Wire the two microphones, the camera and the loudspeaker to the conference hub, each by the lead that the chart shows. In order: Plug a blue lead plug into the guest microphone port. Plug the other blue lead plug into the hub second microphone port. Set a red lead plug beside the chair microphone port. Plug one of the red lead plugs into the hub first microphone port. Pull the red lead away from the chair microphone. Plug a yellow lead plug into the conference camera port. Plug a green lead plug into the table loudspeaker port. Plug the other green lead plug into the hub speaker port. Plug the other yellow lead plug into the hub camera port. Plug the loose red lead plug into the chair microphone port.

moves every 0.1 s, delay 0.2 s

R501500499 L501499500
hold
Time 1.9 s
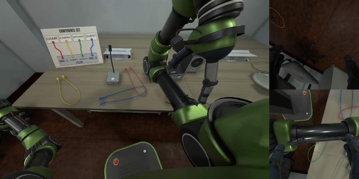C551 R542550300500600500472500596126t500425646i512574647m488574647e529573349 L303663303457588522520533408126t500575645i512426647m488426647e393634262

hold
hold
L501498499
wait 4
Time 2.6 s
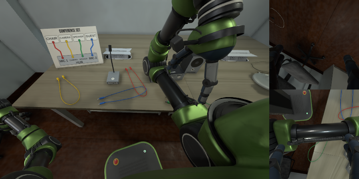C551 R542550300500600500472500596126t500425646i512574647m488574647e529573349 L303662303458588522520533408126t500575645i512426647m488426647e393634262

L500499499
L498499494500499501500
L495499487501499502500
L491494479502498506500
L487487474503498510500
L484475472504498516500
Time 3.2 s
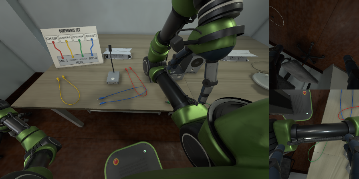C551 R542550300500600500472500596126t500425646i512574647m488574647e529573349 L301662299455586523520535408126t500575645i512426647m488426647e393636260

L482462474506499522500
L486449482508501526500
L491440491509502528500
L499435501510503528500
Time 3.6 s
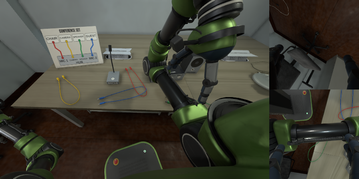C551 R542550300500600500472500596126t500425646i512574647m488574647e529573349 L295650291436571528512545412126t500575645i512426647m488426647e397641254

L506434507510504526500
L513434514511505524500
L518435518512506522500
L522439523513506520500
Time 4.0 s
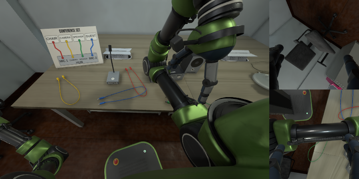C551 R542550300500600500472500596126t500425646i512574647m488574647e529573349 L295626293419544539491556418126t500575645i512426647m488426647e402645252

L524442527514507518500
L527446533514509516500
L529450536514510514500
L529457535513510511500
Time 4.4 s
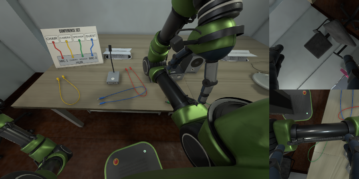C551 R542550300500600500472500596126t500425646i512574647m488574647e529573349 L303605303415517551471565430126t500575645i512426647m488426647e405646254

L526464530511508509500
L519474523509507507500
L513482516506505505500
L507490509
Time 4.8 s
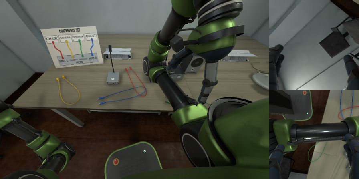C551 R542550300500600500472500596126t500425646i512574647m488574647e529573349 L312591314420499560456570443126t500575645i512426647m488426647e407646257

L504495503
hold
hold
hold
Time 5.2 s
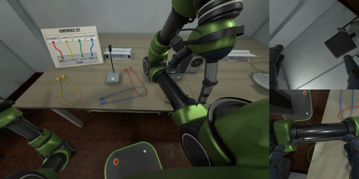C551 R542550300500600500472500596126t500425646i512574647m488574647e529573349 L314589317422496562453570446126t500575645i512426647m488426647e408646258

hold
hold
L501498498
hold
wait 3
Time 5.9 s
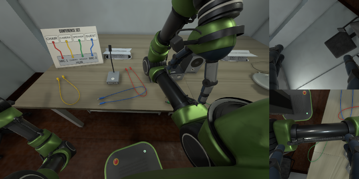C551 R542550300500600500472500596126t500425646i512574647m488574647e529573349 L314588316422496562453570446126t500575645i512426647m488426647e408646258

R501497499 L501496500
R501492499e501494500 L501491500e501493500
R501486499e501487500 L501485499e501486500
R502480499e501481500 L501479499e502479499
R502475499e501477500 L501474499e500476500
R501469499e500471500 L501468499e498473502
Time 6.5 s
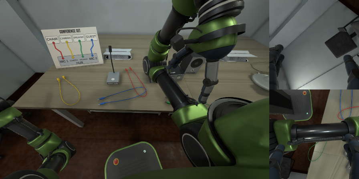C551 R542550300500600500472500596126t500425646i512574647m488574647e529572349 L314588316422496562453570446126t500575645i512426647m488426647e408645258

R501469499e500471500 L501468499e498472502
R501470499e500472500 L501469499e499472502
R501471499e500473500 L501471499e499473501
R501474499e500476500 L501473500e500475501
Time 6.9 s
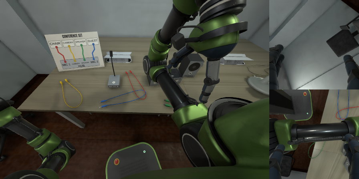C551 R542549300500600500472500596126t500425646i512574647m488574647e529570349 L314587316422496562453570446126t500575645i512426647m488426647e407644259

R501475499e500477500 L501474500e500475501
R501476500e500478500 L501475500e501476500
R501475500e500477500 L501474499e501475500
R501475499e500476500 L501474499e501475500
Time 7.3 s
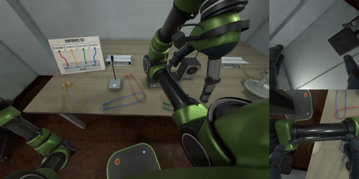C551 R542548300500600500472500596126t500425646i512574647m488574647e529570349 L314587317422496562453570446126t500575645i512426647m488426647e407644259

R501474499e500476500 L501473499e500475500
R501474499e500476500 L501473499e500475500
R501475499e500476500 L501474499e500475500
R501476499e500477500 L501474499e501475500
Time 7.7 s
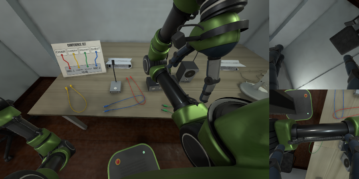C551 R542548300500600500472500596126t500425646i512574647m488574647e529570349 L314587317422496562453570446126t500575645i512426647m488426647e407644259

R501476499e500477500 L501475499e501475500
R501474499e500476500 L501474499e500475500
R501475499e500476500 L501474499e500475500
R501475499e500477500 L501474499e500475500
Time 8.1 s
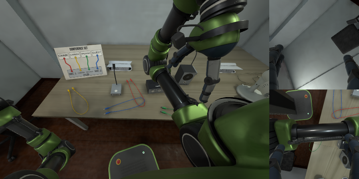C551 R542548300500600500472500596126t500425646i512574647m488574647e529570349 L314587316422496562453570446126t500575645i512426647m488426647e407644259

R502478499e501479500 L501476499e502476499
R502482499e501484500 L501481499e504479497
R502488499 L501487499e504485498
R501494499
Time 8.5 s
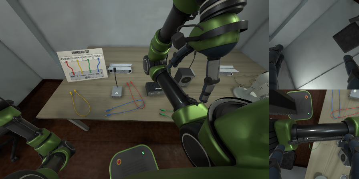C551 R542549300500600500472500596126t500425646i512574647m488574647e529571349 L314587316422496562453570446126t500575645i512426647m488426647e408644258

hold
hold
hold
hold
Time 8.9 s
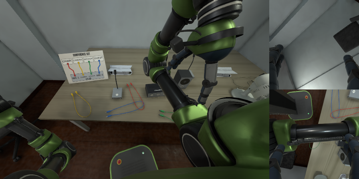C551 R542550300500600500472500596126t500425646i512574647m488574647e529573349 L314589316422496562453570446126t500575645i512426647m488426647e408646258

hold
B500495502
B499484506
B498470511
B497457515
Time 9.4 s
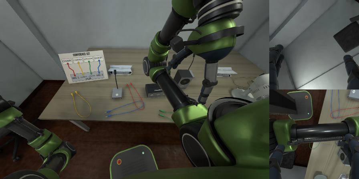C551 R542550300501600500472500596126t500425646i512574647m488574647e531573350 L315589316422496562454570446126t500575645i512426647m488426647e410646258

B497448519
B497442521
B497440522
B496441521
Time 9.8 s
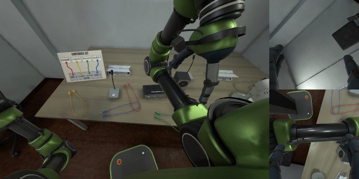C551 R543550300500600500472500596126t500425646i512574647m488574647e532573351 L315588317422496562453570446126t500575645i512426647m488426647e411646258

B497447519
B498456516
L499500499 B498467512
B498480507
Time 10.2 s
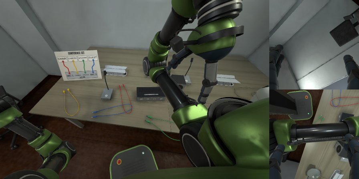C551 R542550300500600500472500596126t500425646i512574647m488574647e529573350 L314588316422496562453570446126t500575645i512426647m488426647e409646258

hold
hold
hold
hold
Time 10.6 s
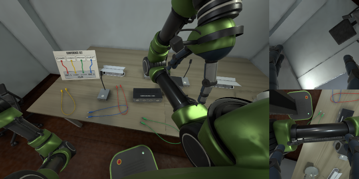C551 R542550300500600500472500596126t500425646i512574647m488574647e527573349 L314588316422496562453570446126t500575645i512426647m488426647e407646257

hold
hold
hold
hold
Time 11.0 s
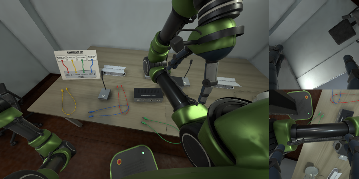C551 R542550300500600500472500596126t500425646i512574647m488574647e529573349 L314589316422496562453570446126t500575645i512426647m488426647e408646258

hold
hold
hold
R500501499495499499500t500502500i500498500m500498500
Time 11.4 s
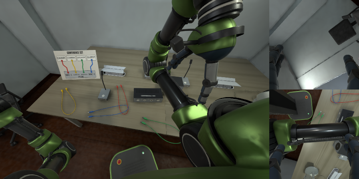C551 R542550300500600500472500596126t500425646i512574647m488574647e529573349 L314589316422496562453570446126t500575645i512426647m488426647e408646258

R497503500490498498500t500511500i500489500m500489500
R491506501480497497500t500512500i500488500m500488500
R487509503471496496500t500511499i500489499m500489499
R483513504462495494500t500510499i500490499m500490499
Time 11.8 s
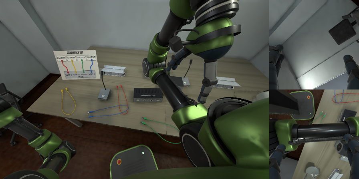C551 R541551300502600492471508595117t500432646i512566647m488566647e527579348 L314589316422496562453570446126t500575645i512426647m488426647e408646258

R480515506456495492500t500511500i500489500m500489500
R477517507453495491500t500512500i500488500m500488500
R475518508452495491500t500512499i500488498m500488498
R474519509452496491500t500512494i500488493m500488493
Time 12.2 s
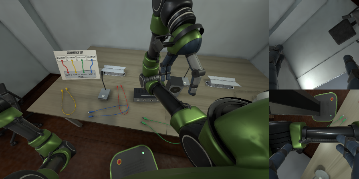C551 R535555301511584447468553578090t500446645i512553647m488553647e524607338 L314589316422496562453570446126t500575645i512426647m488426647e408646258

R473519509452498490500t500513488i500487487m500487487
R472520510452499489500t500513486i500488487m500488487
R471521510453501489500t500511490i500489491m500489491
R470522511453502488500t500511495i500490496m500490496
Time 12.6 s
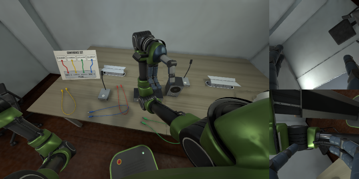C551 R525561304522538410474591532056t500462637i512535637m488535637e526634318 L314589316422496562453570446126t500575645i512426647m488426647e408646258

R469524512454504487500t500509498i500491499m500491499
R467525513454506485500t500501498i500495499m500495499
R466526514455508483500t500506496i500492497m500492497
R464528515456510481500t500503499i500498499m500498499
